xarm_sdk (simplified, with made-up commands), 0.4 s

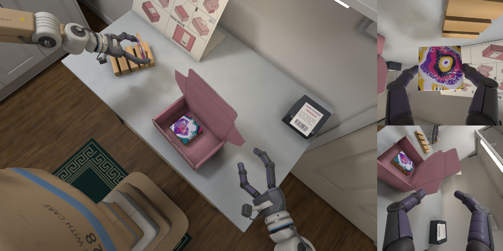R 472 -180 1063, 50 83 -24, 47 -3 88, 59, tips 0 -38 146, 0 38 147. L 560 355 974, 73 -29 -61, 36 93 -2, 85, tips 0 51 146, 0 -50 147. Base. Camera 256 -121 1670, 27 20 -94, 67 -74 4
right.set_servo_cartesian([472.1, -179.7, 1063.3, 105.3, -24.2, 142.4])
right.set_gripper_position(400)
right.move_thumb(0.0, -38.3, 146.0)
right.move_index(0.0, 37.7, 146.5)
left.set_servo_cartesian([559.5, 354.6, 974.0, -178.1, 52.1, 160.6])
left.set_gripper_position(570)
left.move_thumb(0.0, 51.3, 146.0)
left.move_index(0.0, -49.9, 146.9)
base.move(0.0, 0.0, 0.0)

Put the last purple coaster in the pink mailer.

right.set_servo_cartesian([472.1, -180.0, 1063.1, 105.3, -24.3, 142.4])
right.set_gripper_position(403)
right.move_thumb(0.0, -38.5, 146.1)
right.move_index(0.0, 38.0, 146.6)
left.set_servo_cartesian([491.0, 251.7, 987.7, -179.0, 40.5, 171.0])
left.set_gripper_position(470)
left.move_thumb(0.0, 39.2, 145.7)
left.move_index(0.0, -32.5, 145.9)
